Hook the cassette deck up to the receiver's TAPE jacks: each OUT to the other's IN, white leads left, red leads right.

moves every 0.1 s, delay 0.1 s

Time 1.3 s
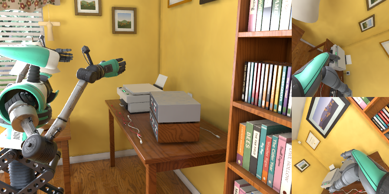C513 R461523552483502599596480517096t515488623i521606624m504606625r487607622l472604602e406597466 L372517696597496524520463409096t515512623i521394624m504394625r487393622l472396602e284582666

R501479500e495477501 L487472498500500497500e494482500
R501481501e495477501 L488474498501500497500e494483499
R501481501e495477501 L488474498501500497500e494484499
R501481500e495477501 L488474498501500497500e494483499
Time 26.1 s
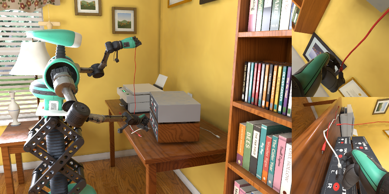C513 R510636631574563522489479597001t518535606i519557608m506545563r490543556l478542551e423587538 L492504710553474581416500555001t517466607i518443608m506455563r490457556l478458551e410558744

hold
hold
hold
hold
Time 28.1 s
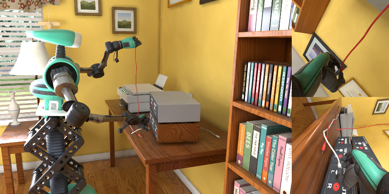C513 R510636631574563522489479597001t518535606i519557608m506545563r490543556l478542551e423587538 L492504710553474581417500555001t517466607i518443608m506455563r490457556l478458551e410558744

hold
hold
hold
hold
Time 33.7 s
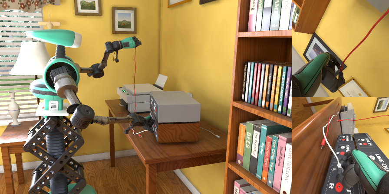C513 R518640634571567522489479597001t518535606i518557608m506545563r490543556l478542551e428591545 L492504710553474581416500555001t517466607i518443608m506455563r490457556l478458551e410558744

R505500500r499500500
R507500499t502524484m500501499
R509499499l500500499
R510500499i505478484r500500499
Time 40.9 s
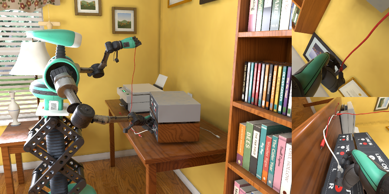C513 R518639634571567522490479597015t518526607i517568608m506543574r490541566l479539559e428591544 L492504710553474581417500555001t517466607i518444608m506455563r490457556l478458551e410558744

hold
hold
hold
hold
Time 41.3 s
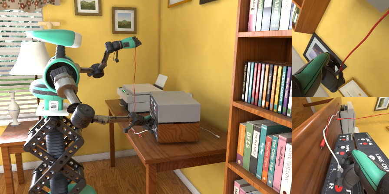C513 R518639634571567522490479597015t518526607i517568608m506543574r490541566l479539559e428591544 L492504710553474581417500555001t517466607i518443608m506455563r490457556l478458551e410558744

hold
hold
hold
hold
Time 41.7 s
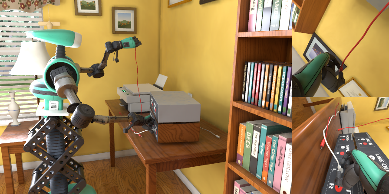C513 R518639634571567522490479597015t518526607i517568608m506543574r490541566l479539559e428591544 L492504710553474581417500555001t517466607i518443608m506455563r490457556l478458551e410558744

hold
hold
hold
hold
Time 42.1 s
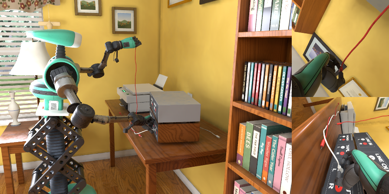C513 R518639634571567522490479597015t518526607i517568608m506543574r490541566l479539559e428591544 L492504710553474581417500555001t517466607i518443608m506455563r490457556l478458551e410558744

hold
hold
hold
hold
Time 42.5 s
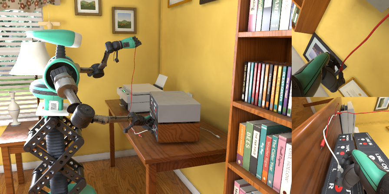C513 R518639634571567522490479597015t518526607i517568608m506543574r490541566l479539559e428591544 L492504710553474581417500555001t517466607i518444608m506455563r490457556l478458551e410558744

hold
hold
hold
hold
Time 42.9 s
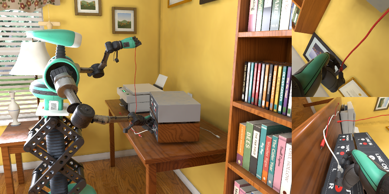C513 R518639634571567522490479597015t518526607i517568608m506543574r490541566l479539559e428591544 L492504710553474581417500555001t517466607i518443608m506455563r490457556l478458551e410558744

hold
hold
hold
hold
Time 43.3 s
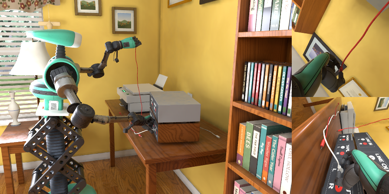C513 R518639634571567522490479597015t518526607i517568608m506543574r490541566l479539559e428591544 L492504710553474581417500555001t517466607i518443608m506455563r490457556l478458551e410558744

hold
hold
hold
hold
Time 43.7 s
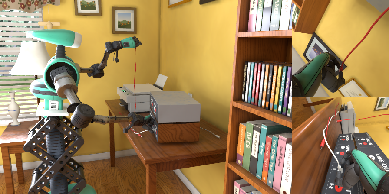C513 R518639634571567522490479597015t518526607i517568608m506543574r490541566l479539559e428591544 L492504710553474581417500555001t517466607i518444608m506455563r490457556l478458551e410558744

hold
hold
hold
hold
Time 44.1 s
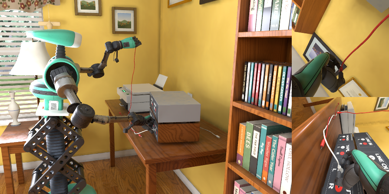C513 R518639634571567522490479597015t518526607i517568608m506543574r490541566l479539559e428591544 L492504710553474581417500555001t517466607i518444608m506455563r490457556l478458551e410558744

hold
hold
hold
hold
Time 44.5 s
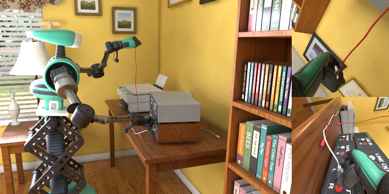C513 R518639634571567522490479597015t518526607i517568608m506543574r490541566l479539559e428591544 L492504710553474581417500555001t517466607i518443608m506455563r490457556l478458551e410558744

hold
hold
hold
hold
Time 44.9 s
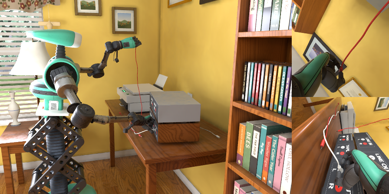C513 R518639634571567522490479597015t518526607i517568608m506543574r490541566l479539559e428591544 L492504710553474581417500555001t517466607i518443608m506455563r490457556l478458551e410558744

hold
hold
hold
hold
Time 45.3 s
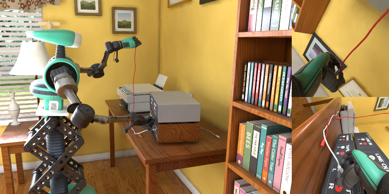C513 R518639634571567522490479597015t518526607i517568608m506543574r490541566l479539559e428591544 L492504710553474581417500555001t517466607i518444608m506455563r490457556l478458551e410558744

hold
Re502497499
Re507490497
R500499500e512482495
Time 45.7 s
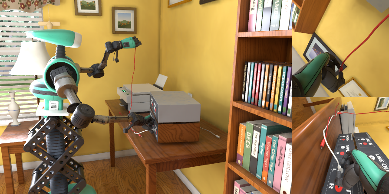C513 R518639634571567522490479597015t518526607i517568608m506543574r490541566l479539559e429589544 L492504710553474581417500555001t517466607i518444608m506455563r490457556l478458551e410558744

Re514479495
Re513480496
Re511483498
Re509485499
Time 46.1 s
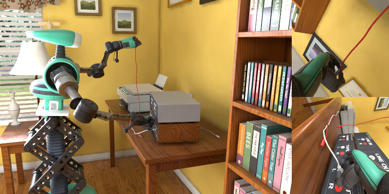C513 R518639634571567521490479597015t518526607i517568608m506543574r490541566l479539559e434581542 L492504710553474581416500555001t517466607i518443608m506455563r490457556l478458551e410558744

Re508488499
Re507490500
Re505492500
Re504493500
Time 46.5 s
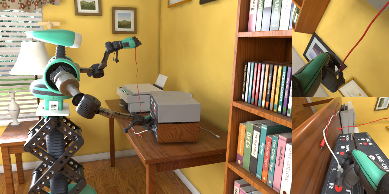C513 R517640634571567521490479597015t518526607i517568608m506543574r490541566l479539559e437576542 L492504710553474581416500555001t517466607i518443608m506455563r490457556l478458551e410558744

Re503495500
R500499500t500502500i500498500e503495500
R499495499t500503499i500497499r500500499e502493498
R497492498t500501500i500499500r500499500e501491496 L500501500
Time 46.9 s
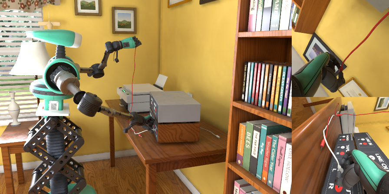C513 R517639634571567521490479597013t518527607i517567608m506543574r490541566l479539559e438574542 L492504710553474581416500555001t517466607i518444608m506455563r490457556l478458551e410558744

R492484497502501501500e499484492
R488477498504503502500 L500501500
R486478500506507504500 L499501500
R484485505509510507500
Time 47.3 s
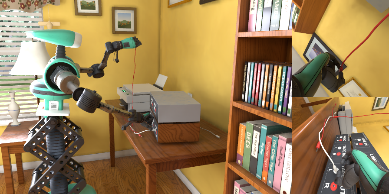C513 R514632633570568522493476597012t518527607i517566608m506543574r490540566l479539559e437567538 L492504710553474581417500555001t517466607i518444608m506455563r490457556l478458551e410559744

R483489508511512508500 L500501500
R482490509511513509500
R483489509511514509500
R483489509512514508500
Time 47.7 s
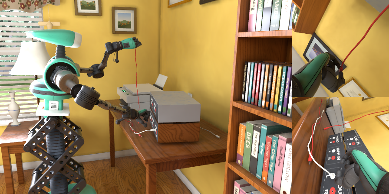C513 R506627636565573520517461590013t518527607i517566608m506543574r490540566l479539559e436565536 L492505710553474581417500555001t517466607i518444608m506455563r490457556l478458551e410559744

R483490510512513508500
R483490510512513508500 L499500500
R484492510512514509500
R484494511512514509500
